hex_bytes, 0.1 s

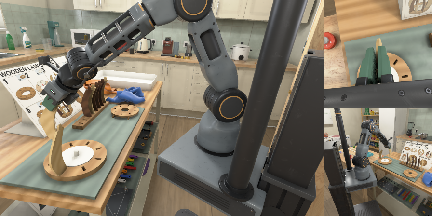R -344 256 561, -66 74 12, 18 0 98, 6. Base. Camera 466, 2 41 91, 100 -6 0

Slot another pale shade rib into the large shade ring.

7CA7C88378167D97DCFFF800800800
